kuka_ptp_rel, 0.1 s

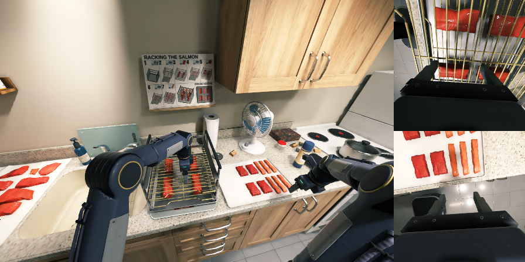R joints 38 15 -13 92 2 49 -53, 376 -552 314, 26 0 -97, 0 -100 0, 68. L joints -31 52 -6 66 -14 72 123, 542 -17 323, 0 1 -100, 100 1 0, 104. Torso joints 582. Base. Head -8 32. Camera 62 -14 888, 84 -12 -53, -14 -99 0

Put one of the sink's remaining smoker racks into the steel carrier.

L: PTP_REL {A1 0.26, A2 0.63, A3 -0.03, A4 -0.75, A5 0.03, A6 0.04, A7 -0.26}
L: GRIP(94.2)
